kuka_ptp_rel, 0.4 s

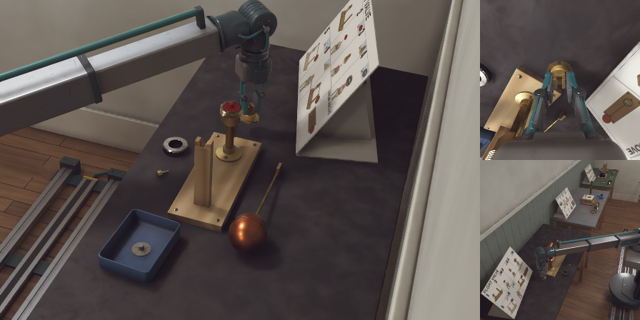R joints -44 98 256 258 0 -98 -86, 740 673 74, 0 0 -100, 77 64 0, 19. Torso joints 488. Camera 1102 -753 1092, -20 75 -63, 95 30 5

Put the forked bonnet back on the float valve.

PTP_REL {A1 1.27, A2 4.51, A3 -3.9, A4 -3.9, A5 0.22, A6 -4.16, A7 13.96}
GRIP(0.0)
